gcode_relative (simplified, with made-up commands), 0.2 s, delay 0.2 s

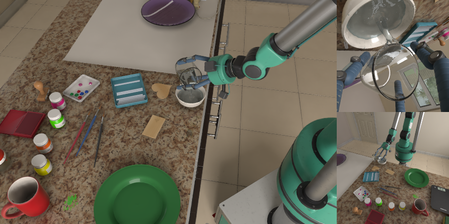R 542 316 102, 71 44 -55, -61 78 -17, 93. Camera -124 759 864, 55 -31 -77, -50 -86 -2

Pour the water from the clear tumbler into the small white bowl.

G91 G1 X-1.5 Y1.5 Z-1.6 A-1.5 B-2.4 C1.6 S73.6
